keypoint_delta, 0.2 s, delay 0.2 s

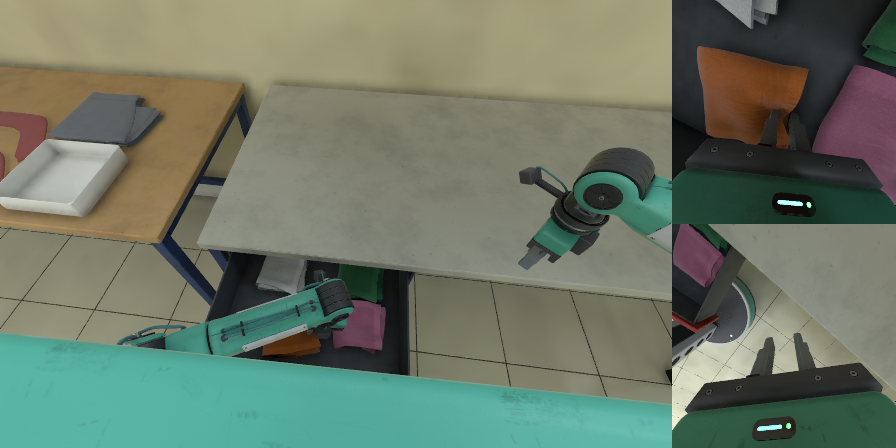R 376 506 285, 0 100 0, 73 0 68, 29. L -59 817 236, -26 97 -2, 97 26 4, 16. Base. Head 6 54. Camera 1470, 0 81 58, 100 0 0

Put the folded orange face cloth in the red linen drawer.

R500500500 L492502500491497500508501501 B500500500
